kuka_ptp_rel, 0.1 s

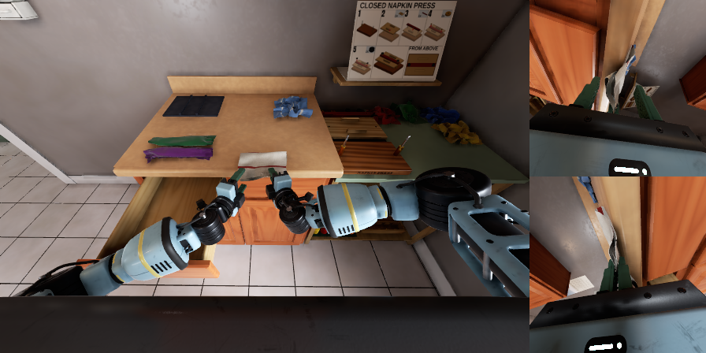R joints 93 22 -115 100 -22 -69 27, 586 -25 912, 95 27 -18, -18 0 -98, 4. L joints 50 33 -64 109 -31 -46 -11, 557 79 906, 93 -32 -18, 19 0 98, 61. Torso joints 460. Base. Head 0 49. Camera 158 0 1374, 66 0 -75, 0 -100 0

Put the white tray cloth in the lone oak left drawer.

R: GRIP(6.1)
L: PTP_REL {A1 0.14, A2 -0.21, A3 0.01, A4 -0.33, A5 0.05, A6 0.12, A7 -0.03}
